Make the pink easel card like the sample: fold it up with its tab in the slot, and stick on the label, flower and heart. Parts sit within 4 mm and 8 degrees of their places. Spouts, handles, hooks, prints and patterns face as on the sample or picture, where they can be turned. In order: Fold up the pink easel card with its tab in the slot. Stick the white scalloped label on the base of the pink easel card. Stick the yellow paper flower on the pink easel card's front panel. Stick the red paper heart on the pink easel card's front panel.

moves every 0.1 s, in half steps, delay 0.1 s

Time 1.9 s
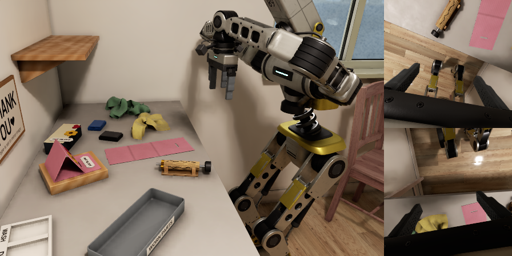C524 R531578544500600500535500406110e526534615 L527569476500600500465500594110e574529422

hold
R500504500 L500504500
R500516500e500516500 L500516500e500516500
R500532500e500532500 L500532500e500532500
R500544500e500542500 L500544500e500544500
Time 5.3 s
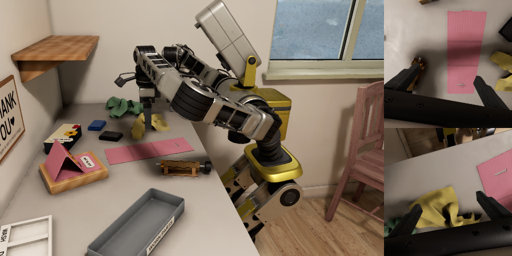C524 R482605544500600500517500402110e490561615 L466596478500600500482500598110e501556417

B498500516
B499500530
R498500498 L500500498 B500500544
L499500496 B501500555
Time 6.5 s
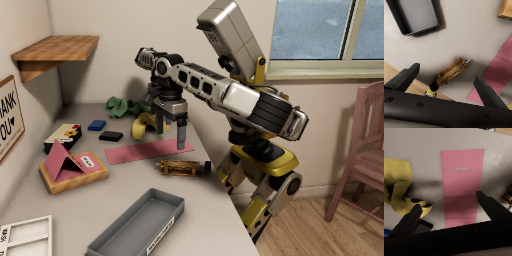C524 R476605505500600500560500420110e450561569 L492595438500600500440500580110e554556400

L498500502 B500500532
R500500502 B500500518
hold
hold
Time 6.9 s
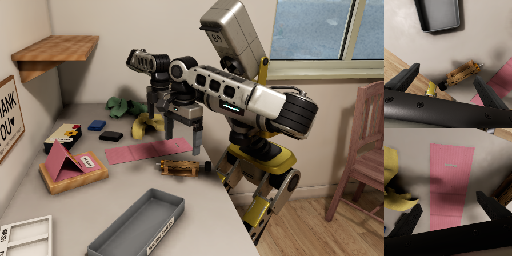C524 R477605497500600500566500425110e447561562 L499595433500600500433500575110e561556400

hold
hold
R487504496500510500500 L500508528505502503460
R475508492500520500500 L500518559511504506460
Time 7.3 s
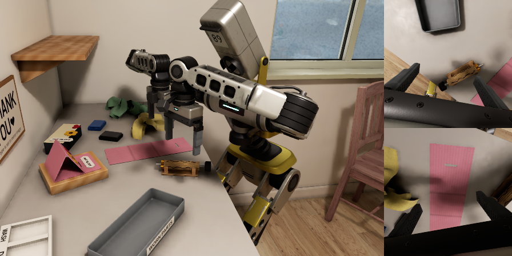C524 R477605498500600500566500425110e447562562 L498596433500600500434499575107e560556400

R468512490502528500500 L500526583518504512460
R466512491502534500500 L500530597523506517460
R468512490500538500500 L501530601527508518460
R471512492500538500500 L500530599529508520470
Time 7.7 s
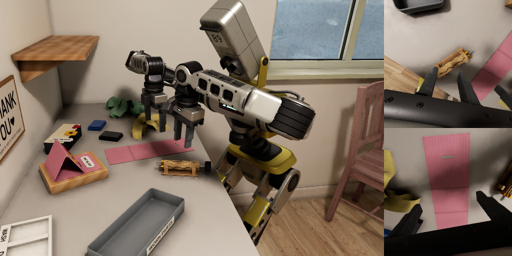C524 R470608496501600501547501412110e446563563 L498601452490598514438483576017e558561399

R473510492500536500500 L501528593529508522500e497530490
R475508492500536500500 L501528589529510522500e495532493
R475510492502538502500 L501528589531510520500e489540494
R477510491502538502500 L499530591531508520500e483542496
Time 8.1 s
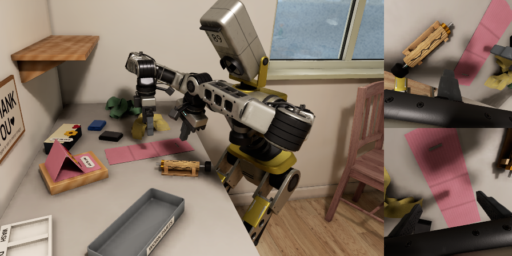C524 R464610494501600501521501402110e446564562 L498608472477591536447458574000e556568397

R477508491500536500500 L499532593529508522500
R477508493500536500500 L500536595527508520500
R477508493500536500500e502496498 L499540593527508518500
R479510493500536500500 L500542585523508517500
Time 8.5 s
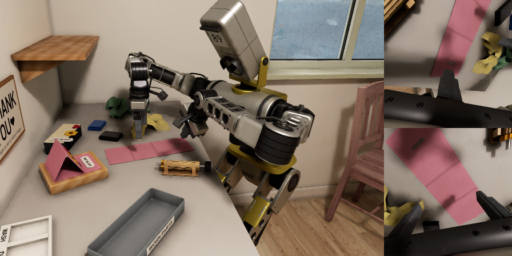C524 R459612492501600502493502400110e446564562 L498615492468577555459436565000e550577399

R477508493500538500500 L501540563516506512500
R477510493502536500500 L500536538511502506500
R477510491502536500500 L500522516
R477510491500536500500 L501508504
